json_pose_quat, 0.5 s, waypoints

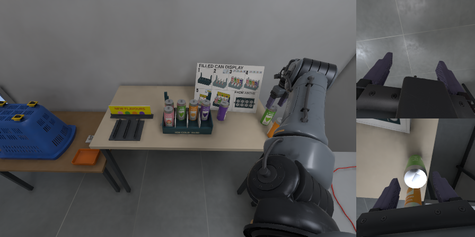R -98 -905 951, 0 0 -100, -83 -56 0, 68. L 584 153 746, 0 0 -100, 0 -100 0, 94. Base. Head -70 45. Camera 187 -77 1523, 24 -67 -71, -94 -34 0
{"right": {"position": [-0.098, -0.905, 0.951], "rotation": [0.000, -0.883, 0.469, -0.001], "gripper": 0.068}, "left": {"position": [0.584, 0.153, 0.746], "rotation": [0.000, 1.000, 0.000, 0.000], "gripper": 0.094}, "base": [0.000, 0.000, 0.000], "head": [-1.227, 0.784]}

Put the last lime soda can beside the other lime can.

{"right": {"position": [-0.097, -0.905, 0.915]}}
